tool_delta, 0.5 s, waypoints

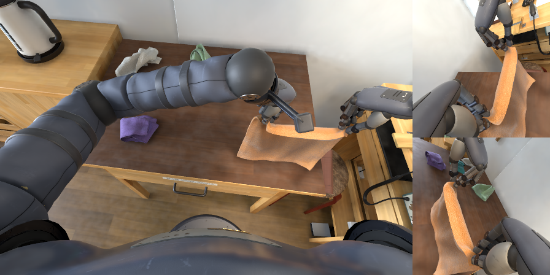R 339 415 251, 0 100 0, -61 0 79, 1, tips 16 37 126, 20 53 126, 2 52 126, -12 47 122, -27 49 109. L 156 415 275, 0 100 0, -79 0 -61, 0, tips 13 -36 125, 21 -50 126, 5 -51 125, -12 -47 122, -27 -49 109. Base. Head 0 62. Camera 1457, 0 88 47, 100 0 0

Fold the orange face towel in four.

R480520530500500500499t503539480i499478490m503489494r500500500l500501500 L481481529500500500501t506464482i498521491m500509495r500500500l499500500 B500500500
